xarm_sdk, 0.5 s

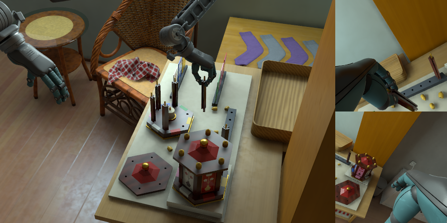R 501 -345 487, 0 -1 -100, 87 50 0, 96, tips 15 -12 123, 21 106 124, 4 106 125, -13 107 122. L 487 227 239, 8 7 -99, -67 -73 -11, 6, tips 15 -34 124, 24 -55 125, 7 -55 125, -10 -44 56. Base. Camera 1364 -538 1165, -60 41 -68, 57 82 -1
right.set_servo_cartesian([501.3, -345.1, 486.7, 179.9, 0.5, 119.7])
right.set_gripper_position(850)
right.move_thumb(15.0, -12.1, 123.1)
right.move_index(21.1, 105.6, 124.2)
right.move_middle(4.0, 106.3, 125.3)
right.move_ring(-12.5, 106.7, 121.6)
left.set_servo_cartesian([486.6, 226.6, 238.9, -173.7, -0.7, -42.7])
left.set_gripper_position(49)
left.move_thumb(14.9, -34.5, 124.3)
left.move_index(24.4, -54.7, 125.3)
left.move_middle(6.8, -55.3, 124.9)
left.move_ring(-9.9, -43.5, 55.9)
base.move(0.0, 0.0, 0.0)

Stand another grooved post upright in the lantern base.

right.set_servo_cartesian([501.4, -345.1, 487.2, 179.9, 0.4, 119.7])
right.move_thumb(14.9, -12.0, 123.1)
left.set_servo_cartesian([426.7, 193.8, 195.0, -173.6, 0.3, -20.2])
left.set_gripper_position(0)
left.move_thumb(15.9, -46.5, 120.2)
left.move_index(22.4, -49.7, 123.3)
left.move_middle(5.8, -48.3, 121.9)
left.move_ring(-9.9, -43.6, 55.9)
base.move(0.1, 0.0, 0.0)
